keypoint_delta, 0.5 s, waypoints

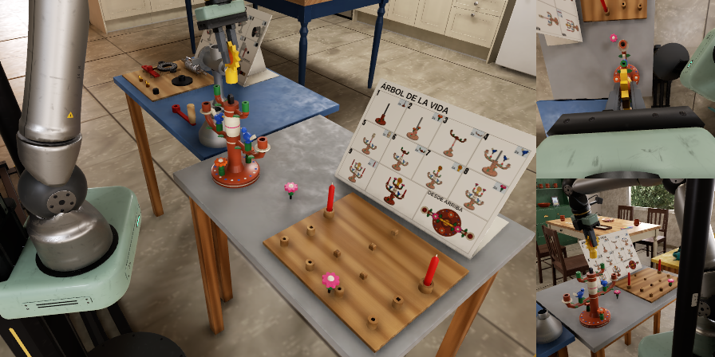R -93 356 957, 17 96 -22, -77 0 -64, 16. Base. Camera 1514, 0 60 80, 100 1 0

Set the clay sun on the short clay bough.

R492535513496500497505500505 B500500500
